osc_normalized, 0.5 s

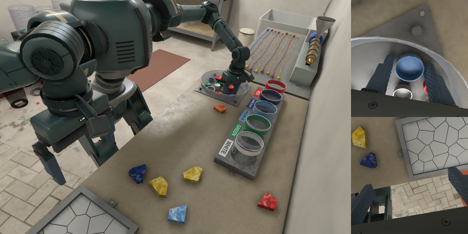R 305 -373 256, 0 0 -100, 1 -100 0, 110. L 369 386 20, 0 0 -100, -60 -80 0, 46. Base. Camera 571 -520 585, -37 68 -64, 85 53 7

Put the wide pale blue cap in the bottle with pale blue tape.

[0.000, 0.000, 0.000, 0.000, 0.000, 0.000, -1.00, 0.000, 0.001, 0.060, 0.000, 0.000, 0.000, 0.36, 0.000, 0.000, 0.000]
